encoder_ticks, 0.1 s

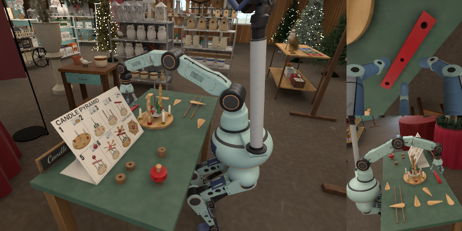R joints 23 49 52 5 69 -9, 591 -257 61, 0 0 -100, 97 -26 0, 61, tips 0 -38 146, 33 19 146, -33 19 146. Torso joints 139. Base. Camera 240 936 624, 3 -88 -47, -100 -4 2
2312,2601,2638,2103,2830,1941,61,0,-38,146,33,19,146,-33,19,146,139,0,0,2048

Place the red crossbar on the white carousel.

2309,2612,2641,2099,2816,1943,61,0,-38,146,33,19,146,-33,19,146,139,0,0,2048
